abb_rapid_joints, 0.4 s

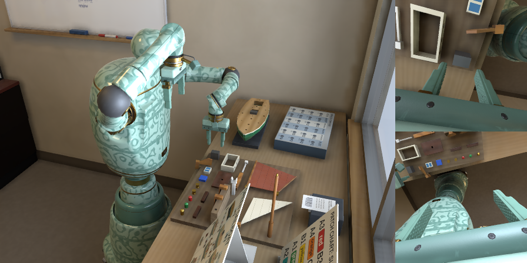R joints 149 47 -87 112 -97 144 -160, 303 -200 1278, 0 0 -100, 0 -100 0, 110. L joints 91 31 -89 124 -133 111 -33, 369 87 940, 1 -1 -100, -100 1 -1, 50. Torso joints 305. Base. Camera 752 -1245 1800, -29 82 -50, 94 33 -1
T_ROB_R: MoveAbsJ [148.5,46.7,-86.5,112.4,-97.1,143.5,-160.3], vmax, fine, tool0;
T_ROB_R: g_MoveTo 110.0;
T_ROB_L: MoveAbsJ [90.8,30.9,-89.2,124.0,-133.5,110.6,-33.3], vmax, fine, tool0;
T_ROB_L: g_MoveTo 50.4;
Set_torso [304.7];
Set_base [0.0,0.0,0.0];

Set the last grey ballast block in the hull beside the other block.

T_ROB_R: MoveAbsJ [148.5,46.8,-86.5,112.4,-97.0,143.5,-160.3], vmax, fine, tool0;
T_ROB_L: MoveAbsJ [89.2,30.1,-90.6,123.5,-135.2,109.4,-32.2], vmax, fine, tool0;
